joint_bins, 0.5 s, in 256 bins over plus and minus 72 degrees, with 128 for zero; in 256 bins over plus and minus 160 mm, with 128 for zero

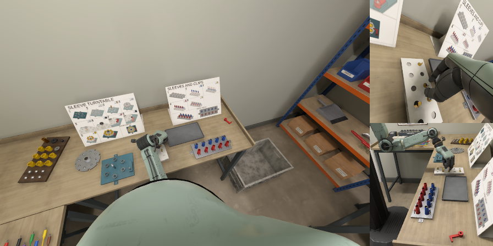R joints -8 5 101 -26 -80 45, 599 2 52, 0 0 -100, 79 -61 0, 9, tips 19 36 148, 21 76 150, 8 52 90, -13 48 80. Torso joints 761. Base. Head -17 52. Camera 101 -22 884, 59 -18 -79, -29 -96 0

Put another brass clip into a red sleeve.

128 128 124 128 132 130 7 129 130 128 129 126 128 128 129 128 128 128 129 128 128 128 128 128 128
